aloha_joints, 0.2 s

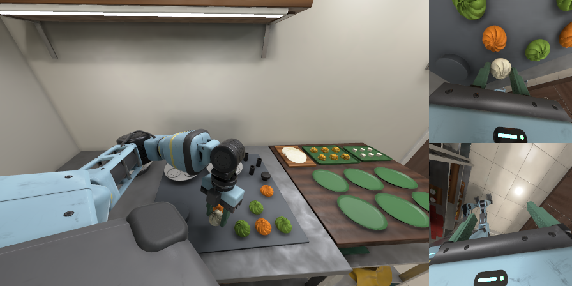R joints 45 124 11 120 -47 95 -149, 314 -386 1153, 0 0 -100, 0 -100 0, 110. L joints 95 60 -65 130 95 -103 79, 351 252 900, -20 -3 -98, 16 -99 0, 43. Torso joints 387. Base. Head 49 32. Camera 181 67 1312, 56 64 -52, 75 -66 0
[1.652, 1.044, -1.143, 2.268, 1.662, -1.796, 1.374, 0.39, 0.779, 2.173, 0.196, 2.099, -0.812, 1.667, -2.604, 1.00, 0.387, 0.000, 0.000, 0.000, 0.851, 0.551]

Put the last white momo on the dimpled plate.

[1.660, 1.181, -1.088, 2.243, 1.718, -1.809, 1.289, 0.38, 0.779, 2.172, 0.196, 2.099, -0.812, 1.667, -2.604, 1.00, 0.387, 0.000, 0.000, 0.000, 0.851, 0.551]
